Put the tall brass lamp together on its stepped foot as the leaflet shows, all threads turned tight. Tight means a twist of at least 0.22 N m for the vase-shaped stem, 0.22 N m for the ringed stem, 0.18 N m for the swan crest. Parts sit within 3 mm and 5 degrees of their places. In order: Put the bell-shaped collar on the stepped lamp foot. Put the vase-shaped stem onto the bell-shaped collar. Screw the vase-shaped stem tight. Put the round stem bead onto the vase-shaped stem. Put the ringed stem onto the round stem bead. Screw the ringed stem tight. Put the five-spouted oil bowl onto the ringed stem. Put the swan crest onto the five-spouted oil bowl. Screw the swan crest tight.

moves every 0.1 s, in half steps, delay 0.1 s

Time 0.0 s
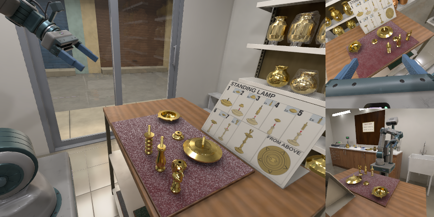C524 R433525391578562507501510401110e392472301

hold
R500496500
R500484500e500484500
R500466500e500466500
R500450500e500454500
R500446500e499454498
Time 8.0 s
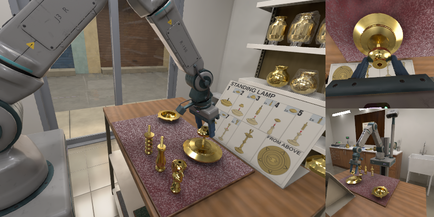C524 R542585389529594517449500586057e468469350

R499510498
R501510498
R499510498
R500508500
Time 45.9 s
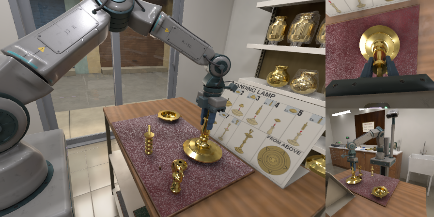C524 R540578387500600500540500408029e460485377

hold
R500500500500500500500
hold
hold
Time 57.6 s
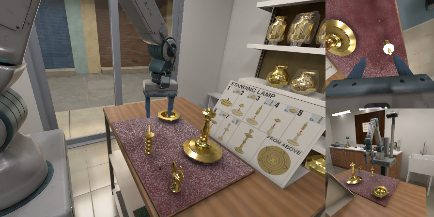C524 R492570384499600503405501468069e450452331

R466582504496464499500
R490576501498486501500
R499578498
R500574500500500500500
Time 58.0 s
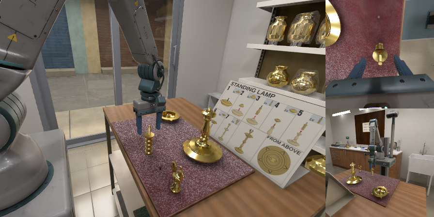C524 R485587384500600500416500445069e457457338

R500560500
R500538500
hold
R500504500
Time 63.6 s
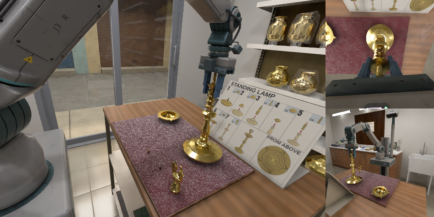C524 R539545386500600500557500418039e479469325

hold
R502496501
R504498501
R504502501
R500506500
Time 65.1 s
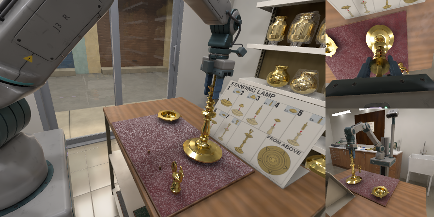C524 R540547387500600500529500404039e478469327

R501504502498630501500
R502504499498630501500
R502504499498630501500
R501504498498624501500
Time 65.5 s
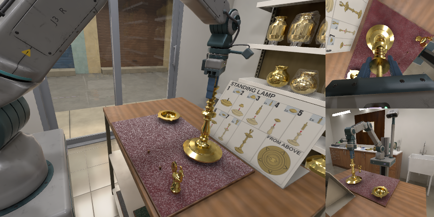C524 R540547388500600501443501418039e475467332

R501504496498596501500
R499504496499566502500
R499504496499548502500
R497504497499544502500
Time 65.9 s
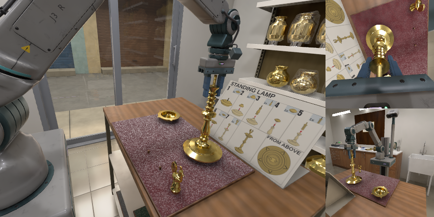C524 R540547388501600501404501472039e472466336

R496504495499544502500
R496504495499548502500
R498504494499576502500
R499504496501606502500
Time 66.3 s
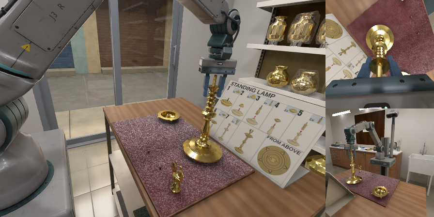C524 R541547388501600500400501504039e471466338

R498504494501626502500
R498504494501630502500
R498504494501630502500
R496504495501630502500
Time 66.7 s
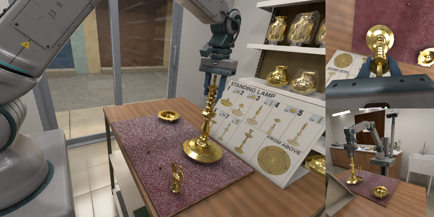C524 R541547388501600500433501574039e469466342

R496504495501630502500
R494504495501630502500
R495504497500628500500
R495504497500628500500
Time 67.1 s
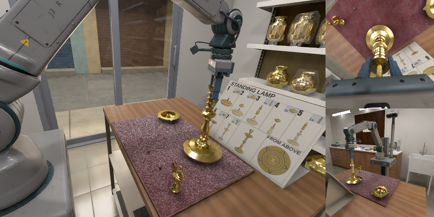C524 R542547387500600500516500599039e466466347

R493504498500630500500
R493504498500630500500
R494504500500630500500
R494504500499630498500
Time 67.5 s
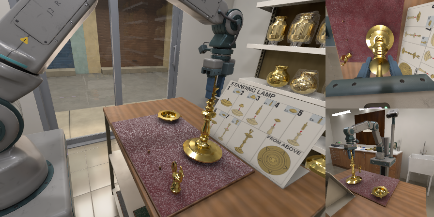C524 R541547386500600500592500539039e463467353

R494504502499630498500
R496504501499630498500
R497504503499630498500
R497502503498622501500
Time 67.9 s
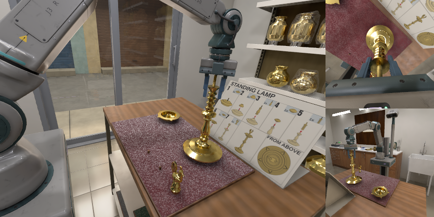C524 R540547386500600501593500463039e460468357

R499502502498588501500
R500506500498548501514
R500506500
hold
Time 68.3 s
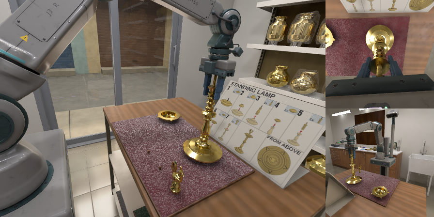C524 R540548386500600501553501415053e458469361

hold
R500498500500492500500
R500500500500450500500
R500500500500404500500
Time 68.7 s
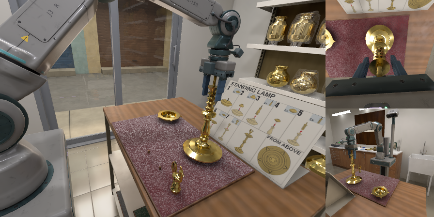C524 R540548387500600500553500415053e458469361

R500500500500376500500
R502498499500372500500
R500500500500370500500
R500500500500370500500
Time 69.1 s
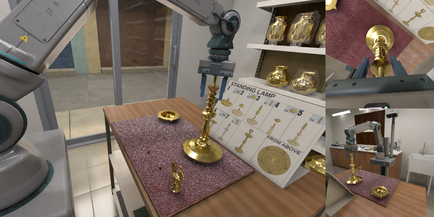C524 R540548386500600500596500474053e460467357

R500500500501370502500
R500500500501370502500
R500500500501370502500
R500498500502370499500
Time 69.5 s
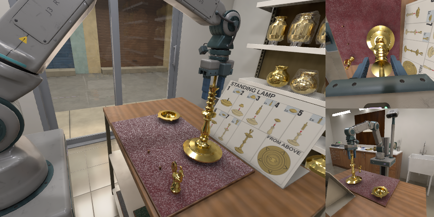C524 R540548386500600500581500559053e463466351

R500498500502372499500
R500500500500372500500
R501500502500370500500
R501500502500370500500
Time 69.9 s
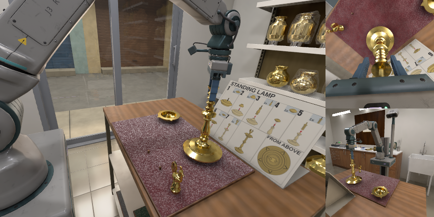C524 R540548386500600500505500600053e466465346

R500500500500370500500
R500500500500370500500
R500500500500370500500
R500500500500370500500
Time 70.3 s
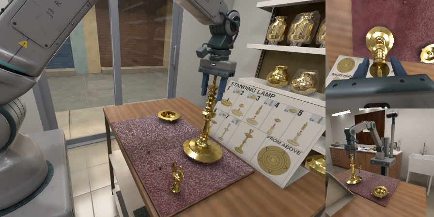C524 R540548387500600500424500565053e469465341

R500500500500370500500
R500500500500370500500
R500500500500372500500
R500500500500372500500
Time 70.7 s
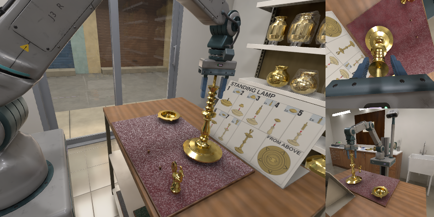C524 R540548387500600500402500481053e472466336

R500500500500370500500
R502500499500370500500
R500500500500370500500
R500500500500370500500
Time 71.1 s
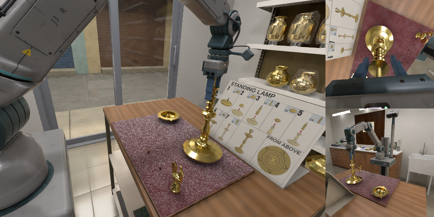C524 R540548387500600500453500412053e475467332

R500500500501370502500
R500500500502378501500
R500498500502420499500
hold
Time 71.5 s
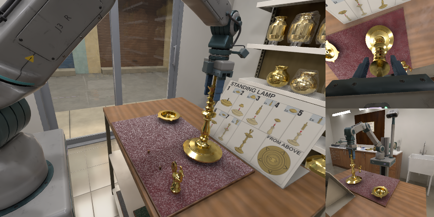C524 R540548387500600500538500408053e479470327

hold
hold
hold
R500500500500500500500
R500500500500500500460
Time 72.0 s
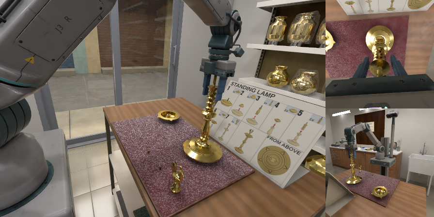C524 R540548387500600500551500414053e480470326

R500500500500500500460
R500500500500500500461
hold
R500500500500508500500
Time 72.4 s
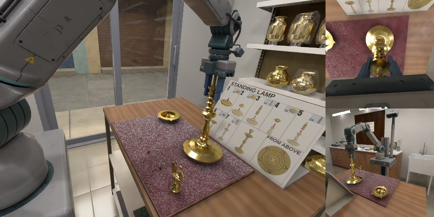C524 R540548387500600500551500414039e480470326

R500502500500550500500
R500502500500596500500
R500502500500624500500
R500504500500628500500
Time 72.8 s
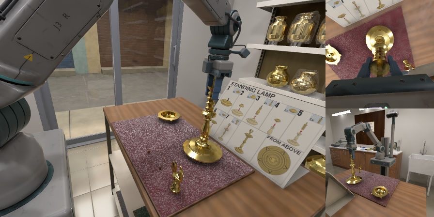C524 R540548387500600500511500401039e478469328

R499504498500630500500
R499504498501630502500
R501504498501630502500
R499504496498630501500
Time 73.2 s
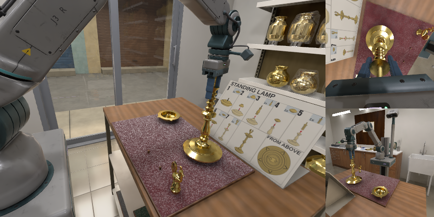C524 R540548387500600501429501429039e474467333

R499504496498630501500
R499504496498630501500
R498504494501630502500
R496504495501630502500
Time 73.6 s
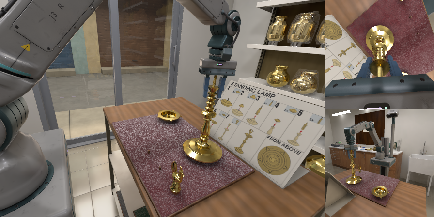C524 R541548387501600500401501511039e471466338

R496504495501630502500
R497504497499630502500
R495504497499630502500
R495504497501630502500
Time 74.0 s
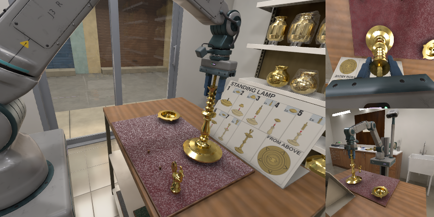C524 R541548387500600500457500590039e468466344

R495504497500630500500
R495504497500630500500
R495504497500630500500
R496504499500630500500
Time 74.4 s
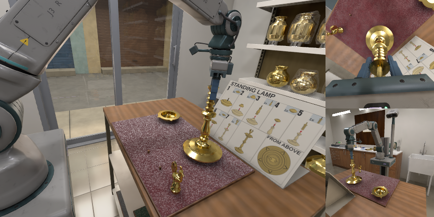C524 R541548387500600500533500594039e466466348

R496504499500630500500
R496504499500630500500
R496504501500630500500
R496504501500630500500
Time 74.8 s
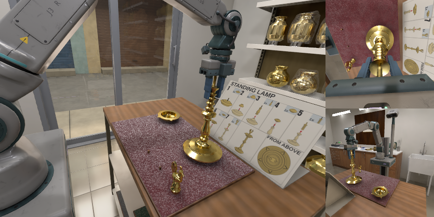C524 R541548387500600500594500533039e463467353

R496504501500630500500
R498502501500630500500
R499502502498628501500
R499502502498622501500
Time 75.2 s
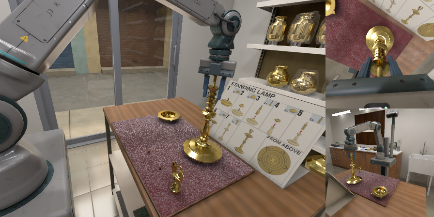C524 R540548387500600501585500447039e460468358

R501502502500588500500
R500502500500548500514
R500502500500518500500
R500502500
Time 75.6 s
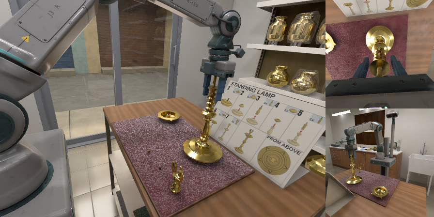C524 R540548387500600500546500411053e458470362

hold
R500500500500490500500
R500500500500450500500
R500500500500404500500
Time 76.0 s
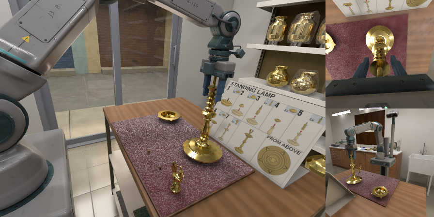C524 R540549387500600500549500413053e458470362

R502500499500376500500
R502500499500370500500
R500498500500370500500
R498498499500370500500
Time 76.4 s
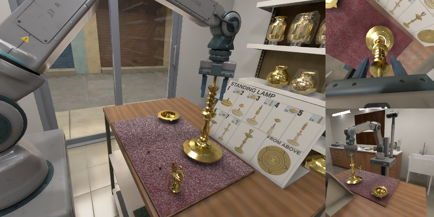C524 R540549387500600500598500478053e461468358

R499500498500370500500
R500500500500370500500
R500500500500370500500
R500500500501370502500
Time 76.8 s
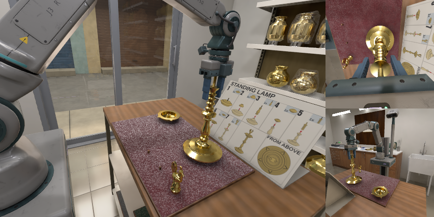C524 R540548387500600500578500563053e463466352

R499500498501370502500
R502500499500372500500
R500500500500372500500
R500498500500370500500
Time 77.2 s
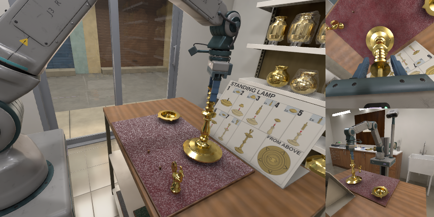C524 R540548387500600500500500600053e466466347

R500500500500370500500
R499500498500370500500
R498500501500370500500
R500500500500370500500
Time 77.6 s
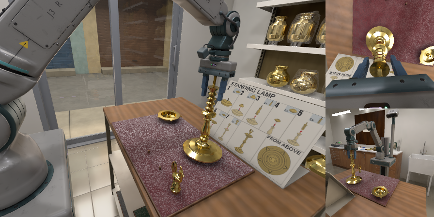C524 R540548387500600500422500562053e469466342

R500500500501370502500
R500500500501370502500
R500500500500372500500
R500500500502372499500
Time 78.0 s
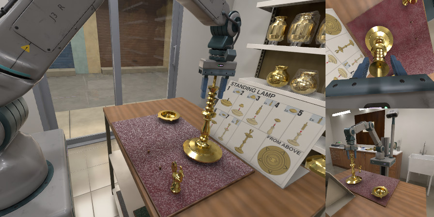C524 R540548387500600500403500477053e472466337

R500500500502370499500
R500500500500370500500
R500500500500370500500
R500498500500370500500
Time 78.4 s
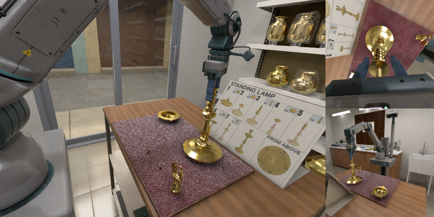C524 R540548387500600500457500410053e475467332

R499500498500370500500
R500500500500378500500
R500500500502420499500
hold
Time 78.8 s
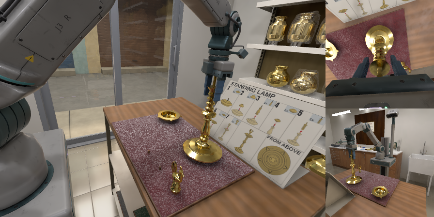C524 R540548387500600500540500408053e479469327

R500500500500494500500
hold
hold
R499500498500502500460
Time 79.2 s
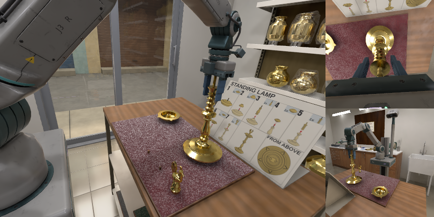C524 R540548387500600500546500411053e480470326

R499500498500502500460
R498500501500500500461
hold
R500500500500526500500
R500500500500574500500
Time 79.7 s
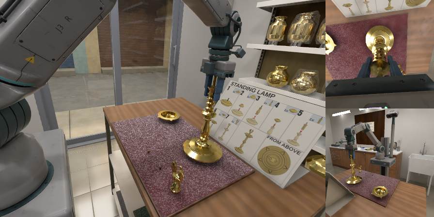C524 R540548387500600500546500411039e479470326

R500502500500614500500
R499502498500628500500
R499502498500630500500
R499502498500630500500
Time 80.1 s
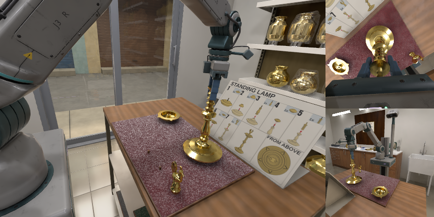C524 R540548387500600500482500402039e477468330

R499502498500630500500
R499502498498630501500
R499502496498630501500
R499502496498630501500
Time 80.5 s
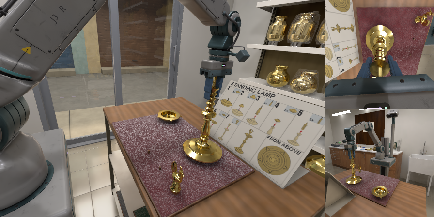C524 R540548387500600500412500453039e473467335

R497502497500630500500
R497502497500630500500
R497502497500630500500
R497502497499630502500
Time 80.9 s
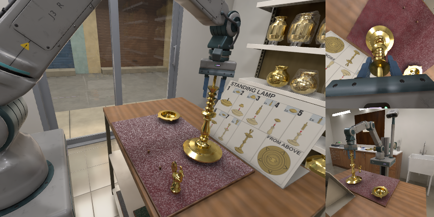C524 R541548387501600500408500539039e470466340

R497502497501630502500
R495502497500630500500
R495502497500630500500
R496502499500630500500
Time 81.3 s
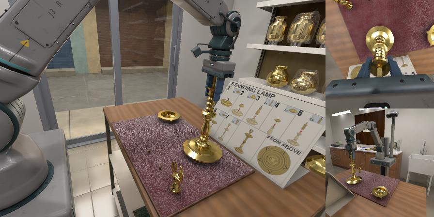C524 R541548387500600500485500599039e466466346

R498502499500630500500
R496502499500630500500
R496502499500630500500
R496502499500630500500
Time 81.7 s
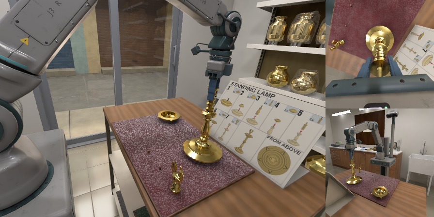C524 R541549387500600500559500581039e464466350

R496502499500630500500
R498502499500630500500
R498502501498630501500
R498502501498630501500
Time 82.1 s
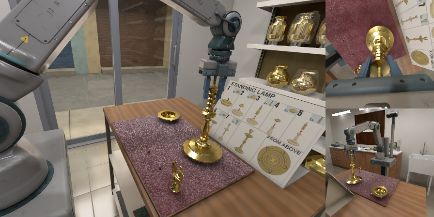C524 R540549387500600501600500504039e462467355

R498502501500630500500
R498502501500630500500
R498502501500606500500
R500502500500566500500
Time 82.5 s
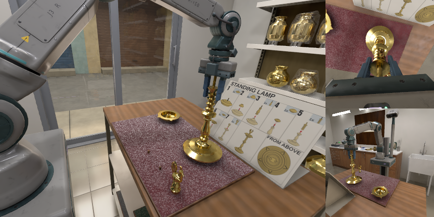C524 R540549387500600500565500424039e459469361

R500502500500530500514
hold
hold
hold
